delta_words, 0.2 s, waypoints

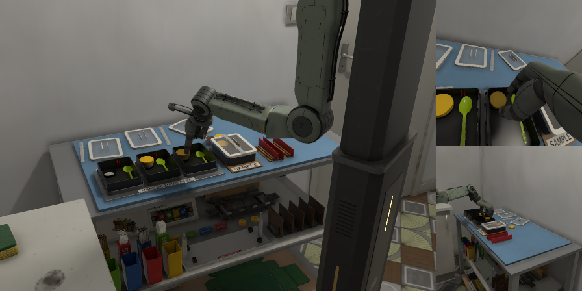R -99 697 1395, -26 97 4, 12 -1 99, 27, tips 20 24 149, 20 87 150, 8 53 81, -13 49 72. Base. Camera 1599, 0 45 89, 100 -1 0

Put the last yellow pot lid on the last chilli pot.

R right 1 up 4t500500500i500500500m500499506r500500506
